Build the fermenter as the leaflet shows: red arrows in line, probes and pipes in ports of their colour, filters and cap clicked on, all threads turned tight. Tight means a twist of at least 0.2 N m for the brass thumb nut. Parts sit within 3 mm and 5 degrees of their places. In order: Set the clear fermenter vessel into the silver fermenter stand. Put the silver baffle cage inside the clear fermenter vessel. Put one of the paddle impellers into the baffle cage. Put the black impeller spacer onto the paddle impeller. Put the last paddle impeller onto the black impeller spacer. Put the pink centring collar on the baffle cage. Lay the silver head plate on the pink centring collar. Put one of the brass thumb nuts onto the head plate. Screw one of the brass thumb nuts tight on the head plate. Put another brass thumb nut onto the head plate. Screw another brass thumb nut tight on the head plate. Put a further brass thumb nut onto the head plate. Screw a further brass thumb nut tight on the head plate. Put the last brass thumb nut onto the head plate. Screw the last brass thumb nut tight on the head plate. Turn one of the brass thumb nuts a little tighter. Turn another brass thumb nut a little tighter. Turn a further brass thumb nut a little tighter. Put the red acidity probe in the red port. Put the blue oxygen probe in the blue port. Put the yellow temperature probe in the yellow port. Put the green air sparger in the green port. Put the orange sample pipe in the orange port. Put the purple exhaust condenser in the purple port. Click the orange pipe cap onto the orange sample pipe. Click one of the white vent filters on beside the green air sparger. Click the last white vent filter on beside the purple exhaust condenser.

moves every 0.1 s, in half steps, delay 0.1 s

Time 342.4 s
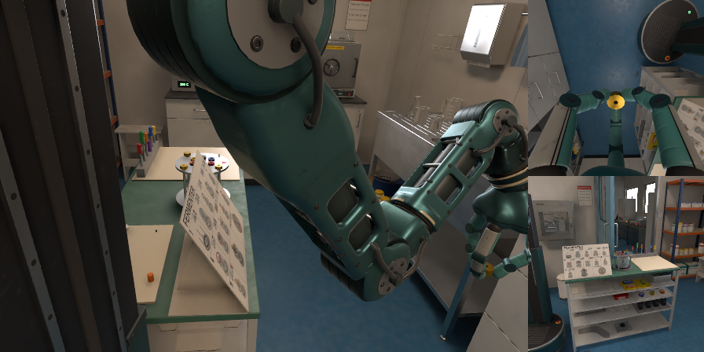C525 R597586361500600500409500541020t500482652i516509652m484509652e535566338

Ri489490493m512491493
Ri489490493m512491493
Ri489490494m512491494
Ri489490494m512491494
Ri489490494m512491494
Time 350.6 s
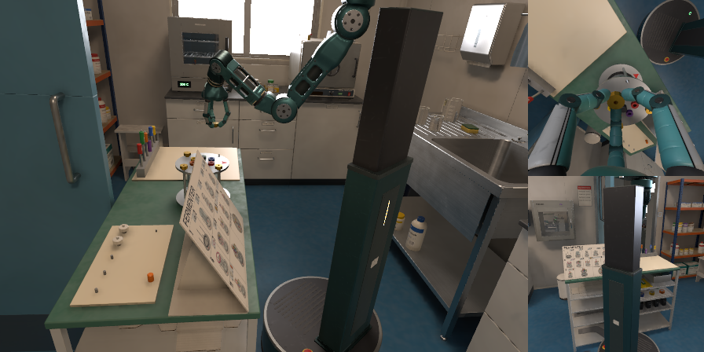C525 R459593562500600500548500412020t500482652i516509652m484509652e523570542

R519570466499492502500i489489493m510491494
R512556479500494500500i489489493m510491494
R505536491i489489493m510491494
Ri489489493m510491494
Ri489489493m510491494
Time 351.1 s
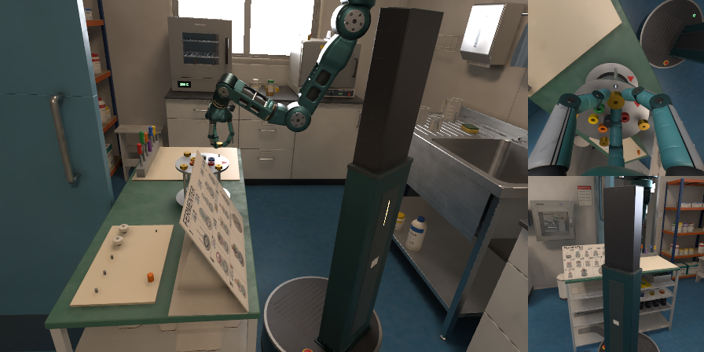C525 R463610555500600500553500415020t500482652i516509652m484509652e534575539

Ri489489493m510491494
Ri489489493m510491494
Ri489489493m510491494
Ri489489493m510491494
Ri489489493m510491494
R500498500i489489493m510491494
Ri489489493m510491494
Ri489489493m510491494
Ri489489493m510491494
R500504500i489489493m510491494
R500518500i489489493m510491494
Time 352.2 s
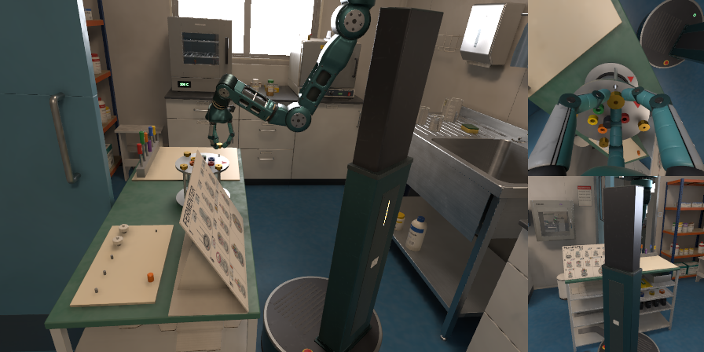C525 R463610555500600500553500415020t500482652i516509652m484509652e534575539

R502532501i489489493m510491494
R502532501i489489493m510491494
R500526500i489489493m510491494
R500522500i489489493m510491494
R500518500i489489493m510491494
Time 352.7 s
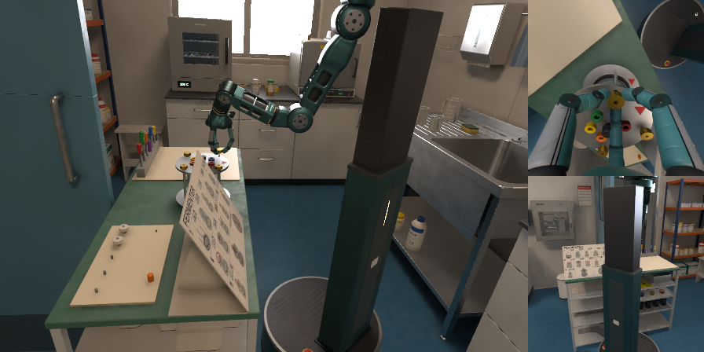C525 R463616555500600500553500415020t500482652i516509652m484509652e536576539

R502510501501500503500i489489493m510491494
Ri489489493m510491494
Rt500512495i489489494m510491495
Ri490489494m510491495
Rt500508497i493492496m507493497
Rt500502499i498498499m502498499
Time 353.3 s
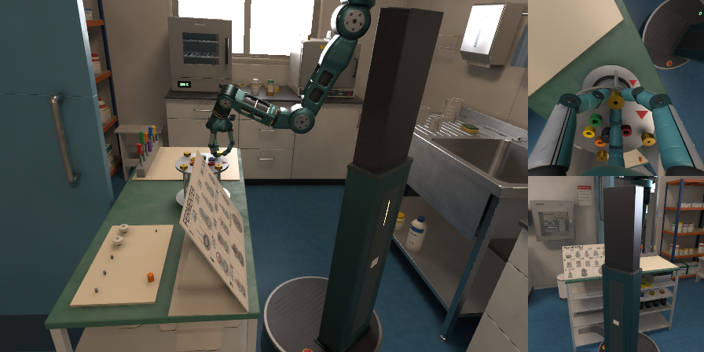C525 R463618555499600500553501415021t500481652i516509652m483510653e537577539

Rt500499500i501500500m500500499
Rt500499500i501501500m499501500
Rt500498500i501501500m498501500
Rt500498500i502501500m498501500
Rt500494500i504503500m496503500
Rt500495500
hold
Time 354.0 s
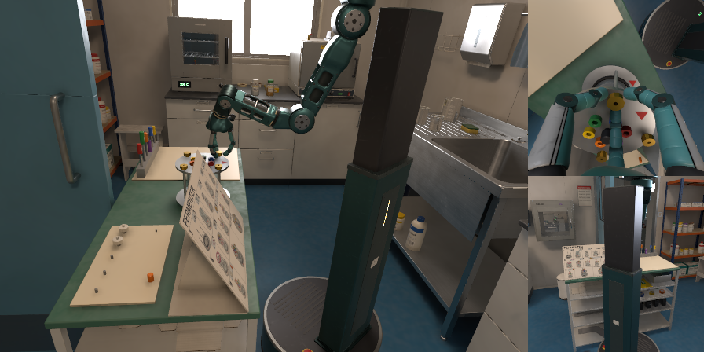C525 R463618555499600500553501415031t500476653i520512652m479512653e537577539

Ri502501500
R498498499
R498490499
R500484500498500499500
R500482494495500496500
R498486489491500495500
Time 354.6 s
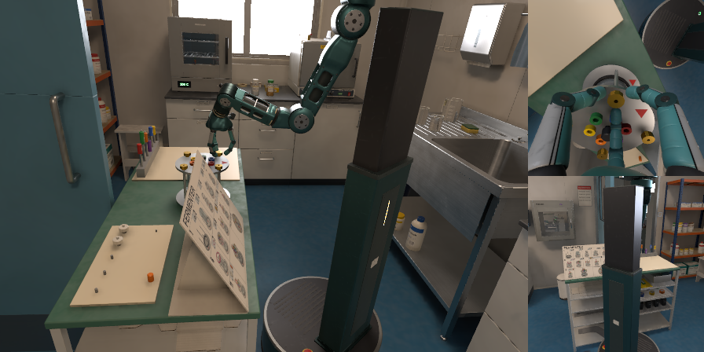C525 R463617555499600500553500415035t500474652i522513652m477513653e536576539

R497488486490500492500
R498490487490502492500
R498490487489502494500
R500492489491502495500
hold
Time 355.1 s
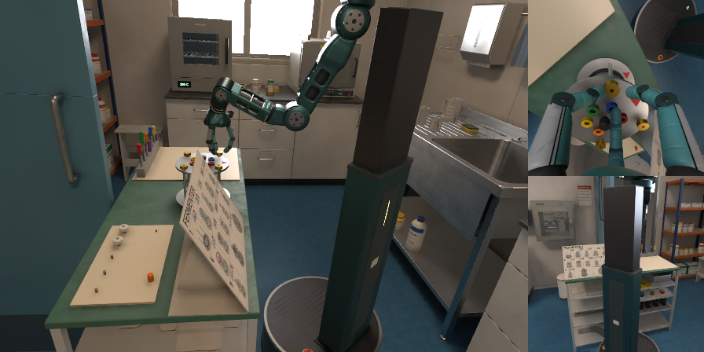C525 R463613551505599491552490415035t500474652i523513652m477513653e531574540

R501498498
hold
hold
R500506500
R501510503
R508508507
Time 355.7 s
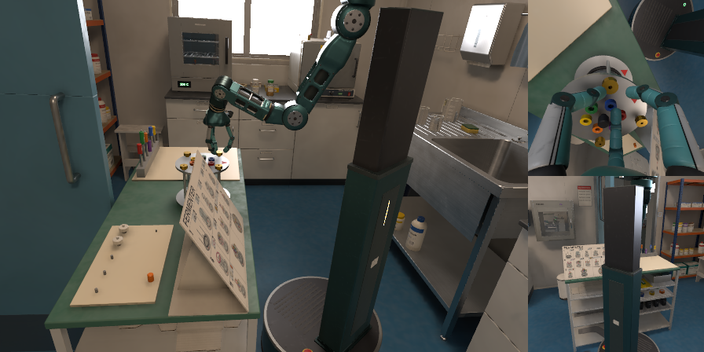C525 R462613550506599490552489415035t500475652i523513652m477513653e531574540

R515508512
R523506513t500498501
R526506509499500497500t500497501
R528506504
R527506495t500496502
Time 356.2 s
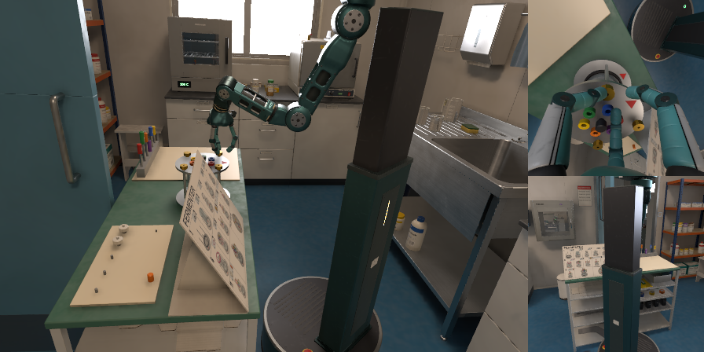C525 R466613552505599490552489415034t500476652i523513652m477513653e534575541

R524506487
R519506481
R513508477t500498501
R505510474
R495510473t500501500
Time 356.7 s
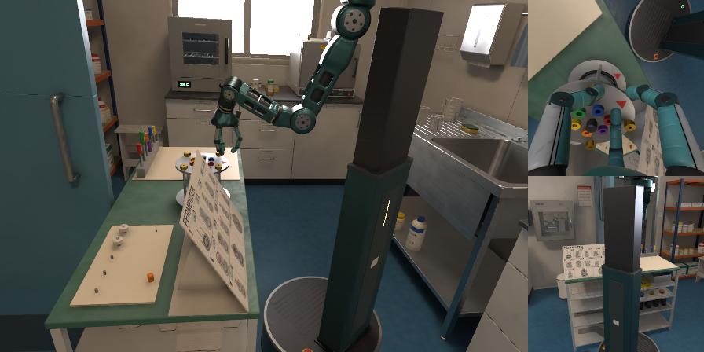C525 R470613549505599491552490415037t500471653i523513652m477513653e538577539

R488510474
R481508481
R477508487t500501500
R474508495
R475504506
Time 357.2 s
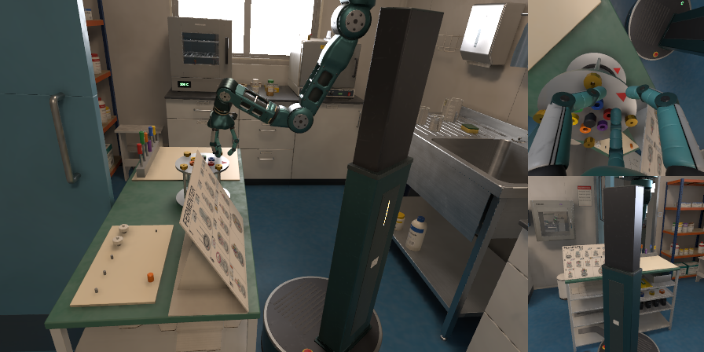C525 R466614545506599490552489415035t500475652i523513652m477513653e535576538

R480502514
R486500521t500496501
R493500525
R500500530t500493502
R511502529t500493502
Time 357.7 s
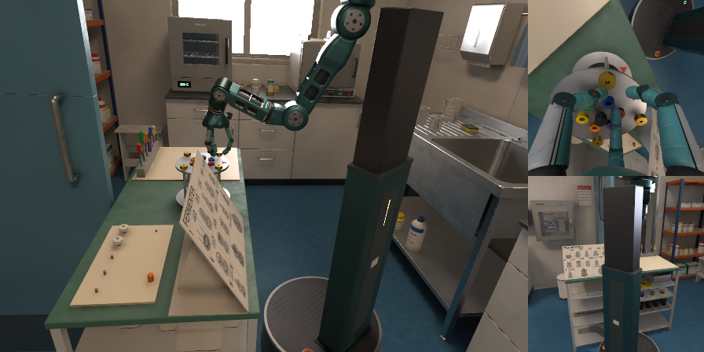C525 R462614549506599490552488416035t500475652i523513652m477513653e531574539

R519502524
R526502516
R527502508
R525502501t500500501
R522502493t500502500
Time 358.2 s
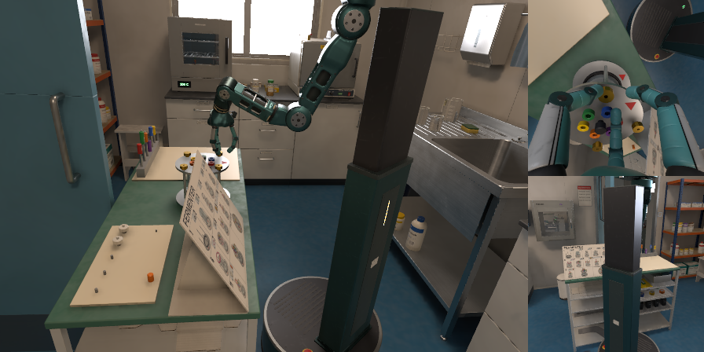C525 R467614553506599490552488415039t500469654i523513652m477513653e534576541

R518502485t500503500
R514500479t500504499
R509500476t500506499
R500502470t500507498
R489502471t500506498
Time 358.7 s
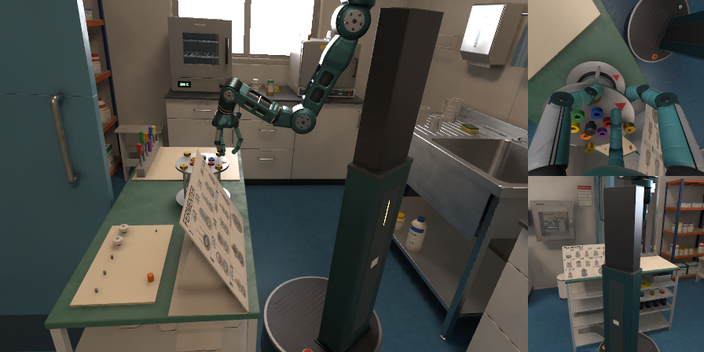C525 R471614549507599490551488415037t500472653i523513652m477513653e538577539

R480502474t500505498
R476500485t500501500
R475500493t500499500
R476498502t500498501
R480500508t500497501
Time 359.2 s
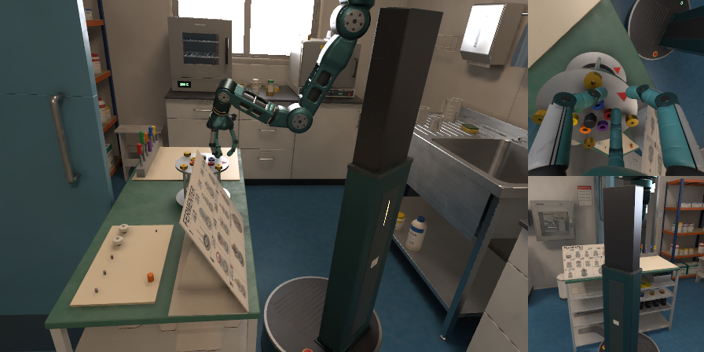C525 R466615545507599490552488415034t500476652i523513652m477513653e535576538

R482500515
R484502520t500495501
R491502524t500493502
R499502527t500492502
R505502523t500491503
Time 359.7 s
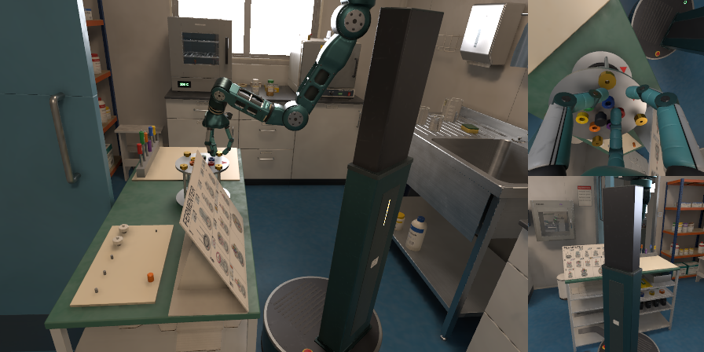C525 R462614548506599490552488416033t500477651i523513652m477513653e531574539

hold
hold
hold
R508502507
R514502514t500501500
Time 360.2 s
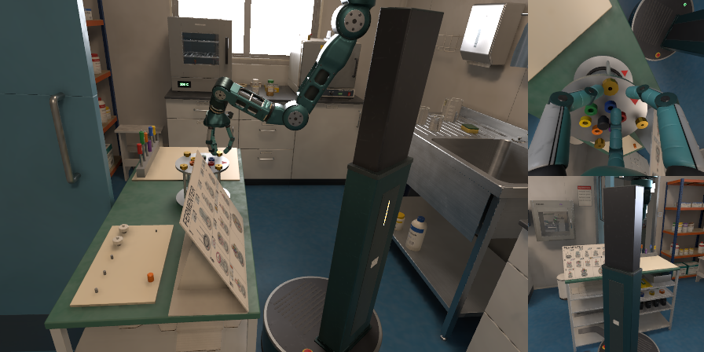C525 R463614551506599490552488415038t500470654i523513652m477513653e532574540

R520502516
R524500509t500503499
R528500499
R524500492t500504499
R518500485t500504499
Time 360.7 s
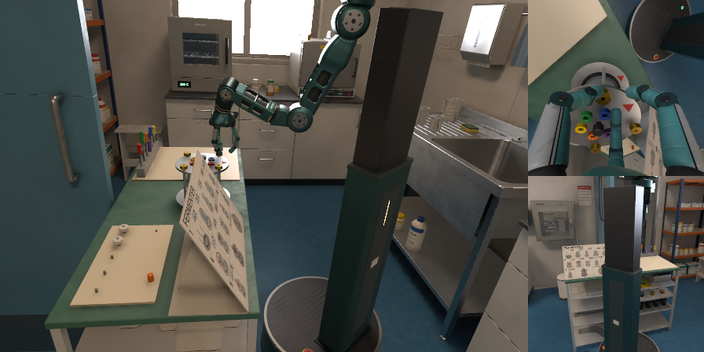C525 R469614552506599490552488415038t500471653i523513652m477513653e537576540

R511502481t500504499
R504502476t500503499
R499502474
R490502473t500503499
R481500476
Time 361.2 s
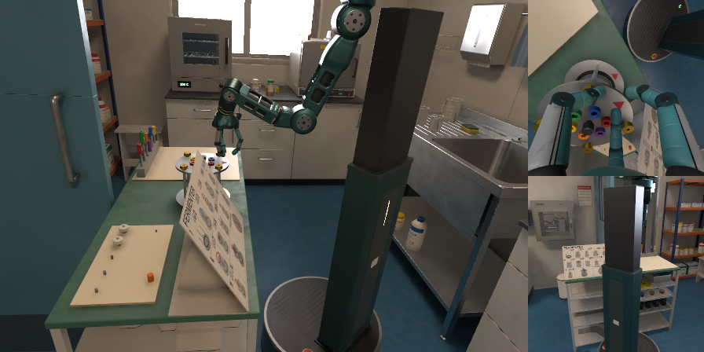C525 R470614547506599490552488415035t500475652i523513652m477513653e538577539

R476500485
R475500493t500499501
R478500503t500498501
R480500508
R482500515t500496501
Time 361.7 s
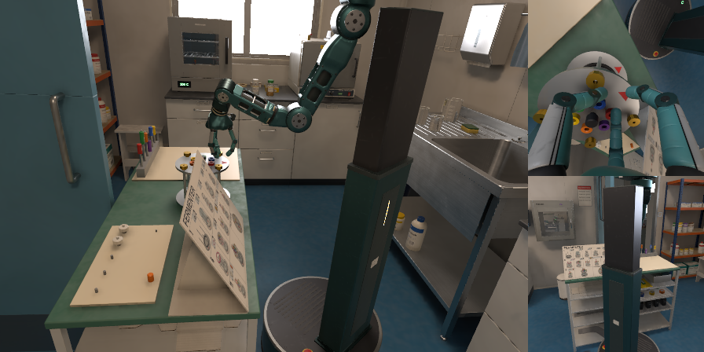C525 R465614545506599490552488415033t500477651i523513652m477513653e533575538

R484500520
R491502526t500493502
R497502531t500491503
R510502531t500490503
R522504527t500491503
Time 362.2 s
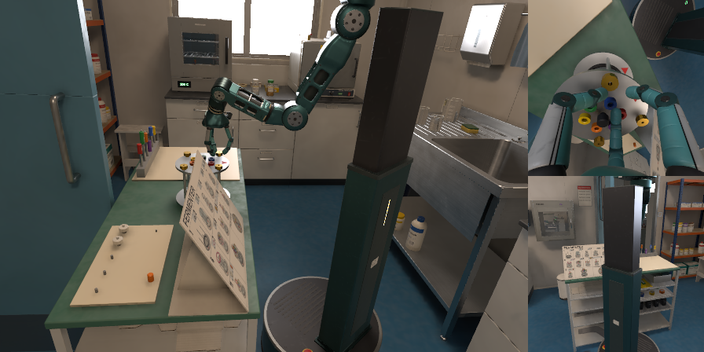C525 R462614550506599490552488416036t500473652i523513652m477513653e532574540

R527502518
R526502509
R524500498t500501500
R520500490t500503499
R518500485t500505499
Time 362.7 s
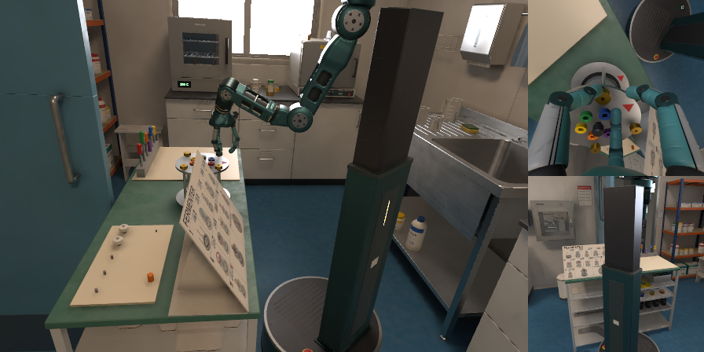C525 R468614553506599490552488415039t500468654i523513652m477513653e536576541

R515502482t500506498
R509502476t500507498
R501502473t500507498
R491502471t500506498
R482502474
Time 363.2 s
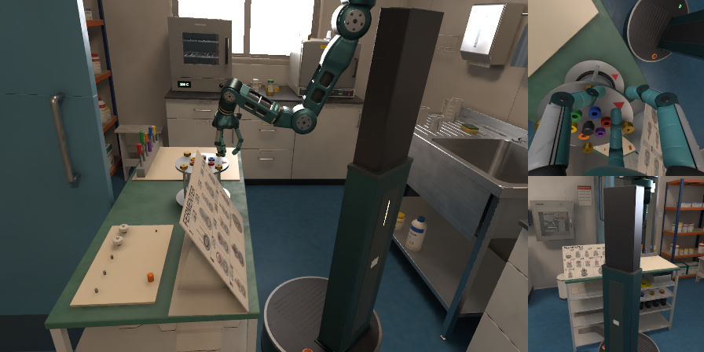C525 R471615548506599490551488415035t500474652i523513652m477513653e538577539

R476502485t500501500
R475500493t500498501
R478498503t500497501
R480498508t500497501
R482500515t500496501
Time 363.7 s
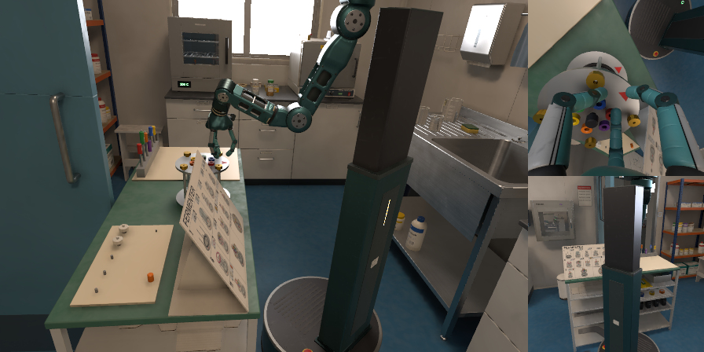C525 R465615545507599490552488415034t500477651i523513652m477513653e534575538

R484502520t500495502
R491502526t500493503
R498502529t500491503
R504502525t500489504
Rt500490503
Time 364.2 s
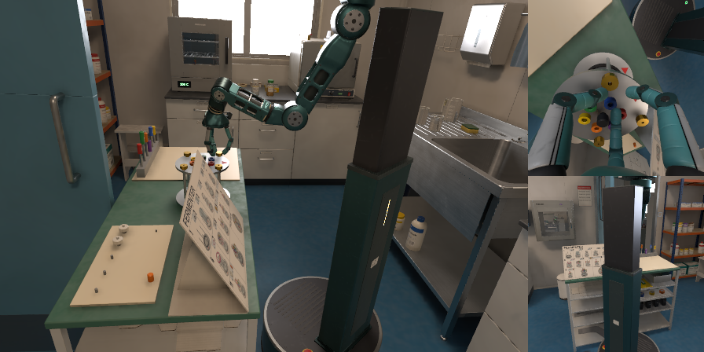C525 R462615550506599490552488416036t500474652i523513652m477513653e531574540

hold
R504502499t500497501
Rt500501500
Rt500502499
R499502497t500504499
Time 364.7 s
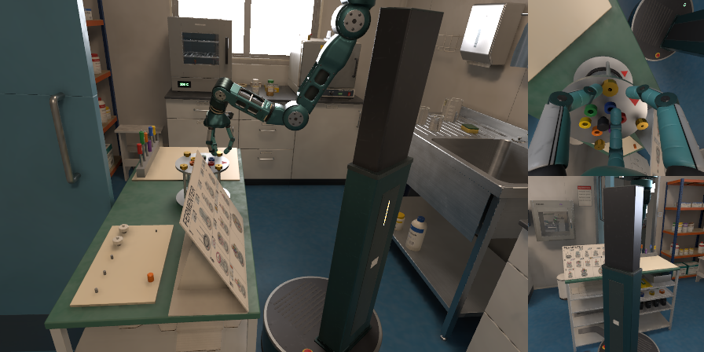C525 R463615550506599490552488415040t500468654i523513652m477513653e532574540

Rt500505499
Rt500505499
Rt500506498
Rt500506498
R501502496t500507498
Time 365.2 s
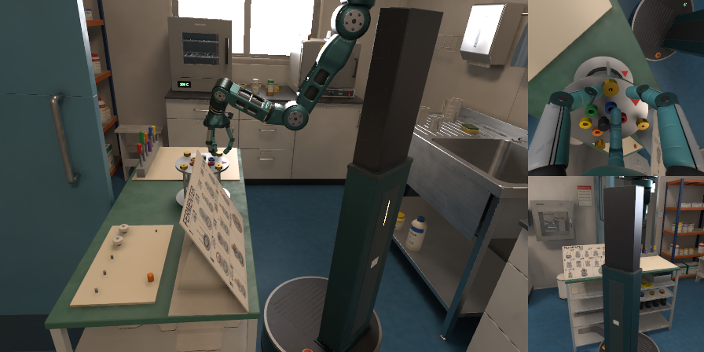C525 R463615551506599490552488415038t500470653i523513652m477513653e532574540

R504502499t500507498
R511500506t500507498
R517500511t500507498
R526502509t500507498
R531504503
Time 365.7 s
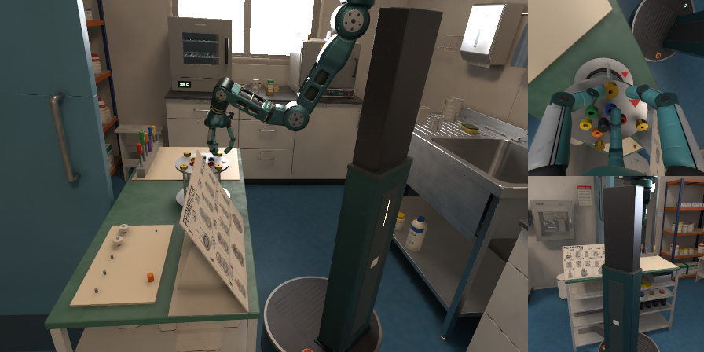C525 R464614552505599490552489415035t500475652i523513652m477513653e534575540

R531506496
R528506487
R525508479
R516506472
R505504468t500507498
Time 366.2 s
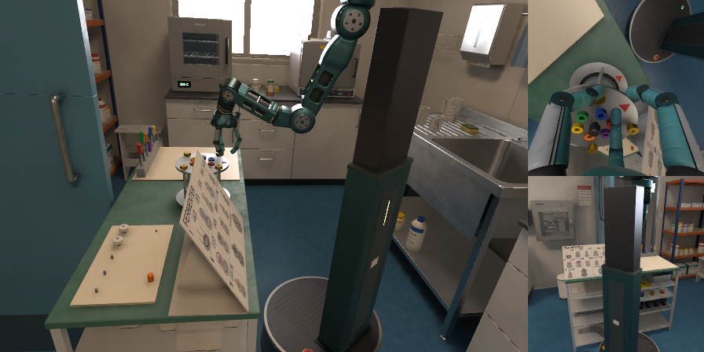C525 R470615551506599491551489415035t500474652i523513652m477513653e538577540

R494504468
R484502473t500501499
R481500482t500497501
R480498491t500495501
R479500499
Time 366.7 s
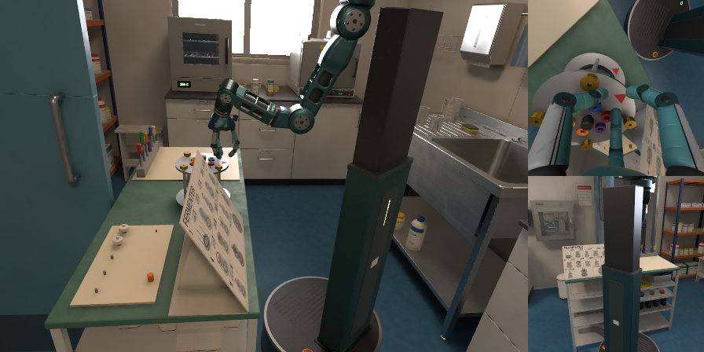C525 R467615544507599490552488415034t500477651i523513652m477513653e536576538

R479500505t500498501
R479500512t500498501
R481500517
R488502521t500497501
R497502526t500496502
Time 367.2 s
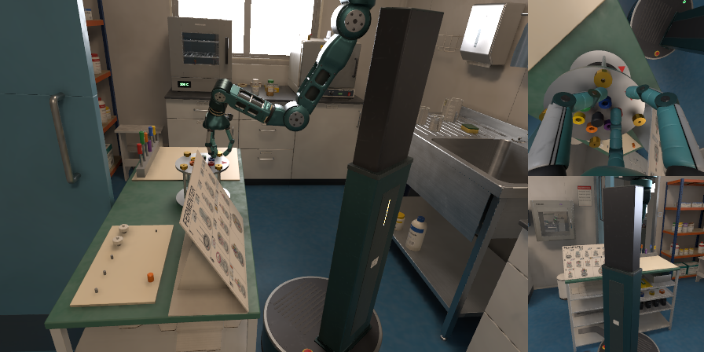C525 R462615547506599490552488415034t500476651i523513652m477513653e531574539

R507502528
R516502527t500495502
R523504519t500496501
R528504512t500497501
R528504504
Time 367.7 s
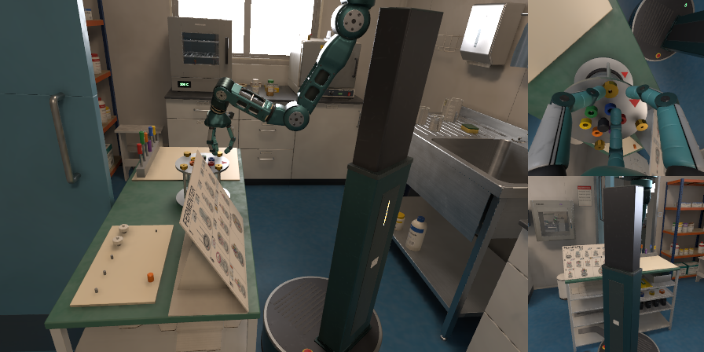C525 R464614552505599490552489415037t500472653i523513652m477513653e534575540

R529506498
R527506489
R524508481
R517508476t500502499
R508508471t500505498
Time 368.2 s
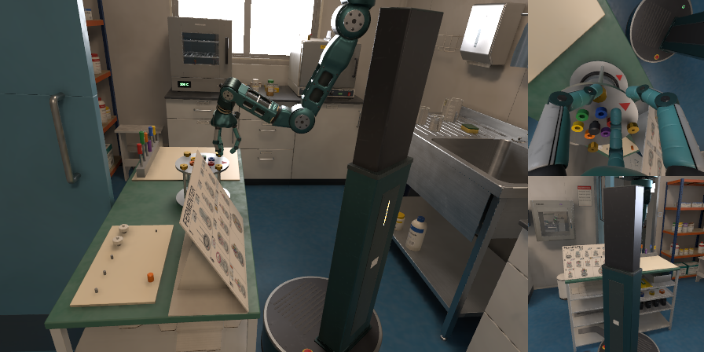C525 R470614551505599491552490415041t500466654i523513652m477513653e538577540

R499508468t500508498
R489508464t500511498
R477508464t500512497
R463506468t500510498
R468504489t500501500
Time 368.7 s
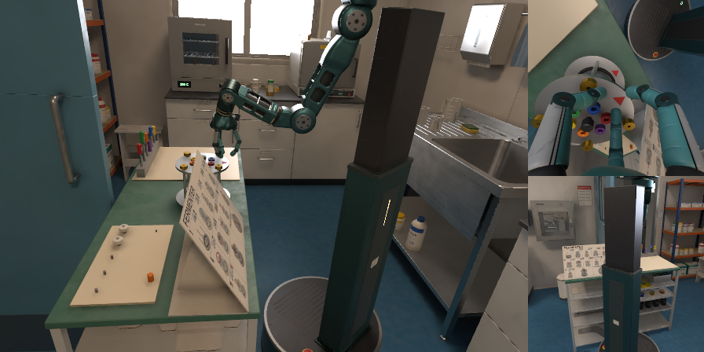C525 R468615545506599491551489415034t500476652i523513652m477513653e537577538

R476500506t500497501
R486498516
R489498519
R492500523
R496502524t500496501
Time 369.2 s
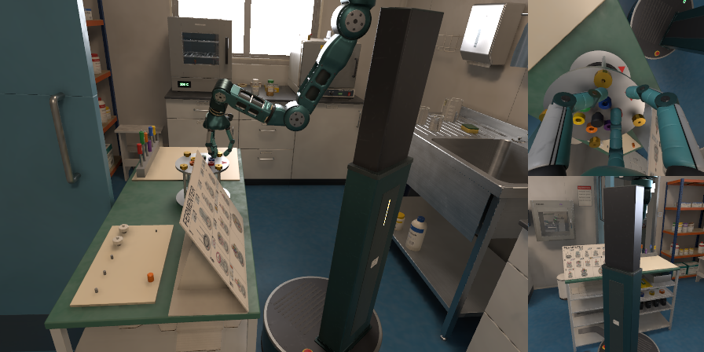C525 R463615547506599489552488416033t500477651i523513652m477513653e531574539

R501502522t500495502
Rt500494502
Rt500494502
R507502505
hold
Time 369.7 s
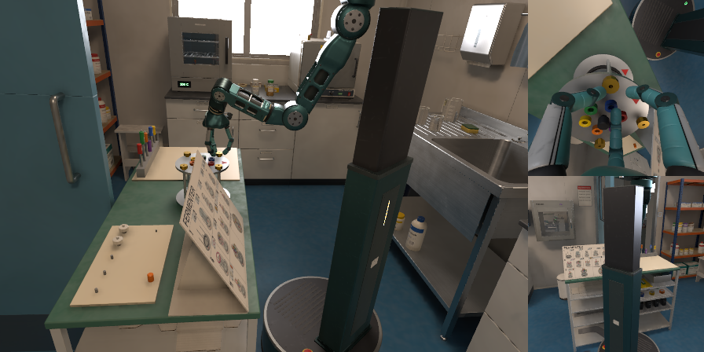C525 R462615550506599490552488416036t500473652i523513652m477513653e531574540

Rt500497501
hold
R506502506
R512502513t500498501
R520502516
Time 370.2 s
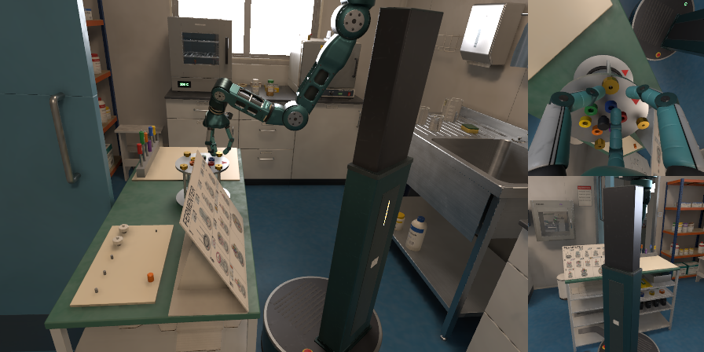C525 R462615550506599490552488415037t500472653i523513652m477513653e531574540

R525504513t500499501
R528504504
R529504496t500501500
R526506488
R521506482t500502499
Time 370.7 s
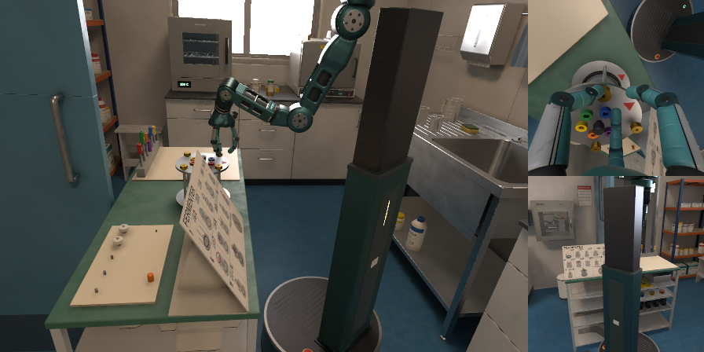C525 R468614552505599490552489415038t500470654i523513652m477513653e537576540

R517508476t500504499
R511508470
R501508467t500510498
R490508462t500512497
R475508463t500512497
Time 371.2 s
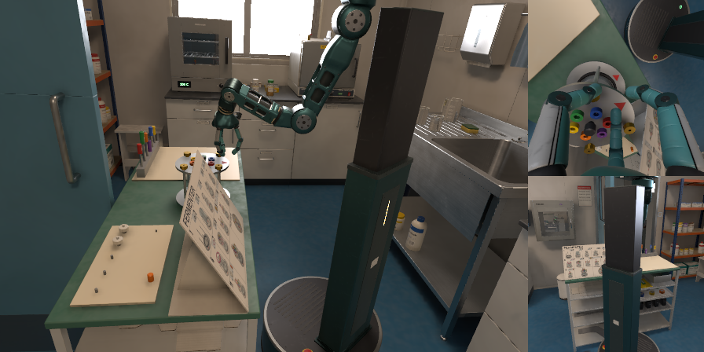C525 R471615548506599491551489414036t500474652i523513652m477513653e538577538

R466504475t500506498
R472502494t500499501
R480500508t500496501
R486498516
R487498519
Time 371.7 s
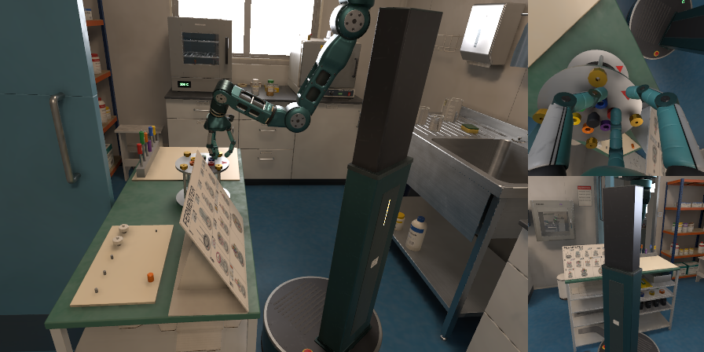C525 R464615545507599490552488415034t500476652i523513652m477513653e532575538

R491500520t500497501
R496502524
R503502527t500495502
R514502526
R524502521t500495502
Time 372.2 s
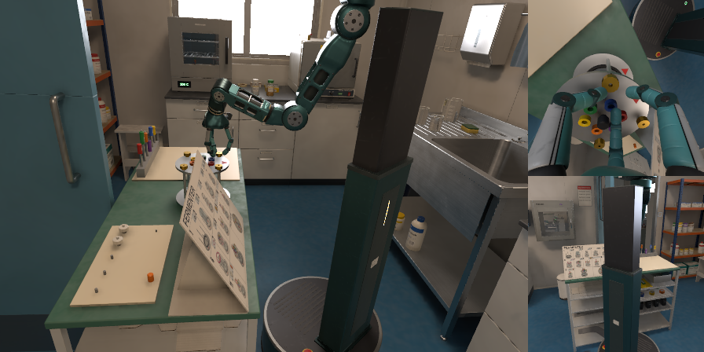C525 R462615550506599490552488416035t500474652i523513652m477513653e532574540

R529502515
R530504505
R527506495
R526506488
R523508483t500501500
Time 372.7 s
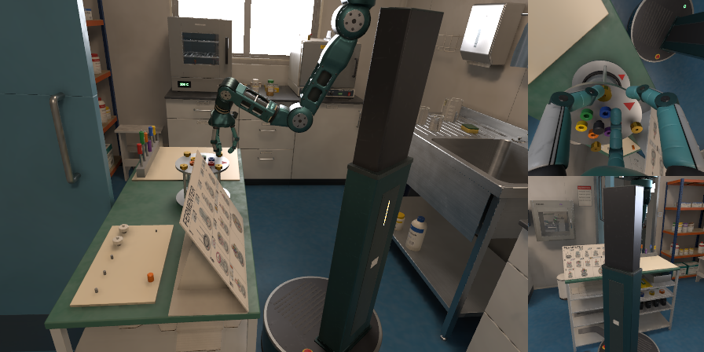C525 R467614552505599490552489415038t500470654i523513652m477513653e536576540

R519510483t500503499
R514510486t500507498
Rt500509498
Rt500511497
Rt500513497
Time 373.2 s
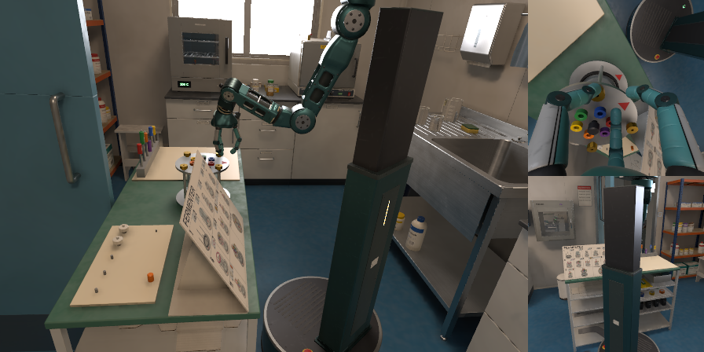C525 R469614551505600491552490415041t500465654i523513652m477513653e538577539

Rt500515496
Rt500516496
Rt500516496
Rt500517495
Rt500516495
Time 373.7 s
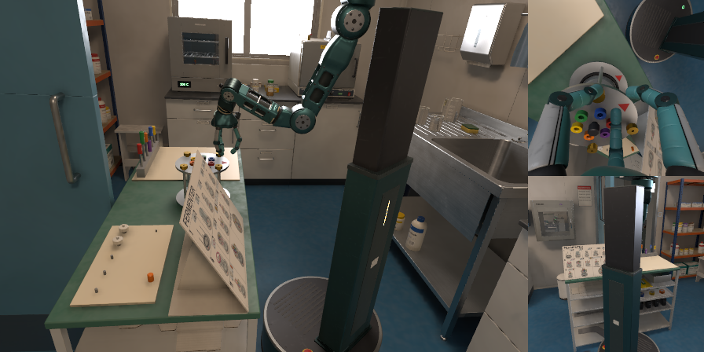C525 R470614551505599491551490415038t500470654i523513652m477513653e538577540

Rt500516495
Rt500516495
Rt500515495
Rt500514495
Rt500503499i499499500m501499500
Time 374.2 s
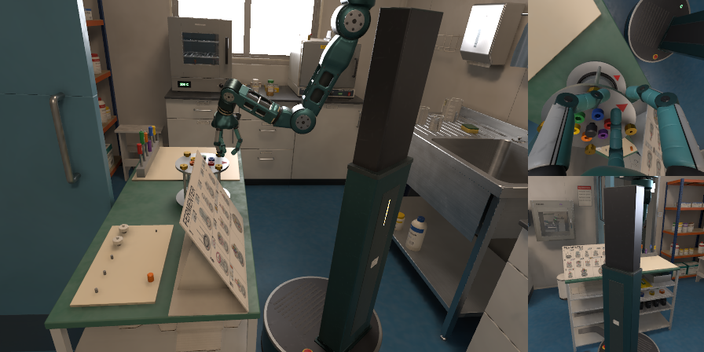C525 R470615549506599490552488415028t500486649i523513652m477513653e538577539

R500484500t500492503
R501462504500496500500t500490504
R495460507501486503500t500492503
R489478507502474505500
R485494507504466508500
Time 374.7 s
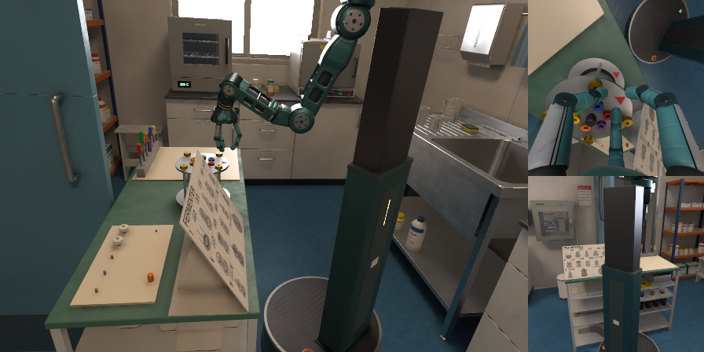C525 R469609550505599491560490420033t500476653i522512652m478512653e537577540

R485500507504460508500
R484500509504460506500
R485500512504460506500
R485502512506460506500
R486504510506462506500
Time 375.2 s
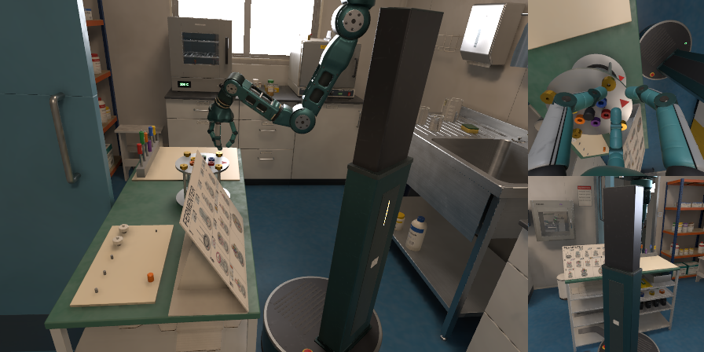C525 R465609553502600497584497446033t500476653i521512652m478512653e539577541

R488508509504468506500
R490512505503474503500
R495510502
R497504501502494501500
hold
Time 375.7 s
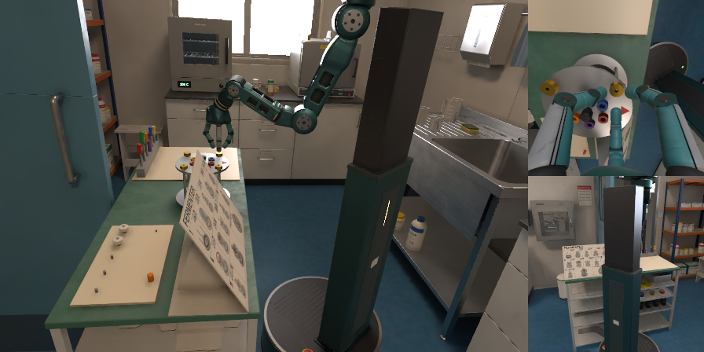C525 R463611554500600500593500462033t500476653i521512652m478512653e540578542

hold
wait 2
R501500503
R503500503
hold
hold
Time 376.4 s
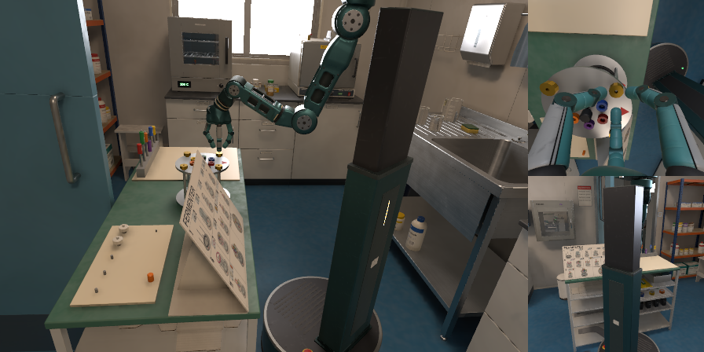C525 R463611554500600500593500462033t500476653i521512652m478512653e540578542

hold
R500514500
R499528502
R501536503500502500500
R500532500
R500520500
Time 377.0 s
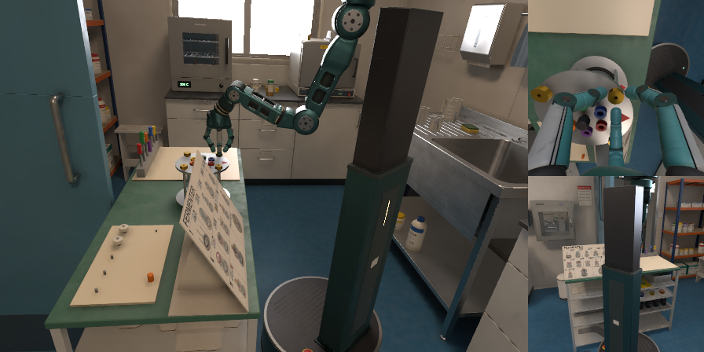C525 R463617555500600500592500462033t500476653i521512652m478512653e542578542

hold
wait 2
Rt500505500i496498500m505497500
hold
Rt500506500i496498500m505497500
Rt500506500i496498500m505497500
